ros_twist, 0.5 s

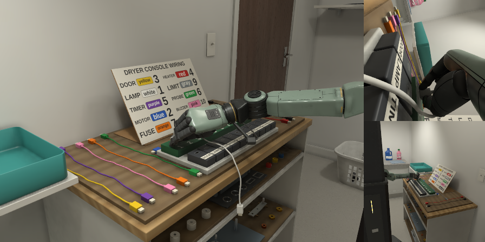R 391 -592 915, 20 -73 -65, 91 -10 40, 0, tips 7 50 144, 23 74 151, 8 54 75, -14 52 68. Base. Camera 1026 -37 1267, -72 -61 -32, -65 76 0

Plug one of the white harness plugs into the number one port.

twist: {linear: {x: 0.007, y: 0.003, z: 0.031}, angular: {x: 0.00, y: 0.00, z: 0.00}}
gripper: {position: 0.000}
thumb: {thumb_x: -0.011, thumb_y: -0.074, thumb_z: 0.028}
index: {index_x: -0.013, index_y: 0.075, index_z: 0.032}
middle: {middle_x: 0.000, middle_y: -0.002, middle_z: 0.027}
ring: {ring_x: 0.003, ring_y: -0.007, ring_z: 0.021}
cmd_vel: {linear: {x: 0.000, y: 0.000}, angular: {z: -0.002}}
